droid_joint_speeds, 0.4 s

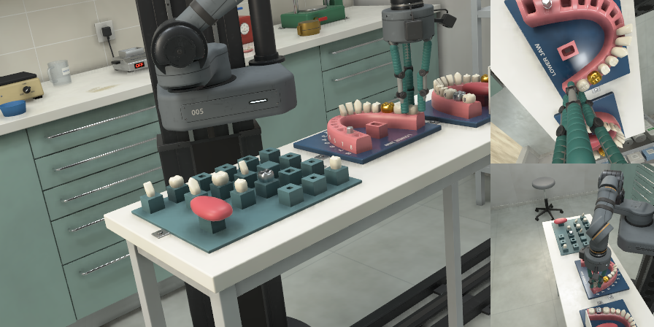R joints 15 -103 46 69 -22 77 109, 229 415 29, 0 -1 -100, -67 -74 0, 23. Torso joints 754. Base. Camera 1458 -62 390, -94 9 -32, 14 98 -14

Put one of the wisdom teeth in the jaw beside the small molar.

[-0.02, 0.02, 0.00, -0.01, 0.00, 0.02, -0.01, 0.74, 0.000, 0.000, 0.000, 0.000]
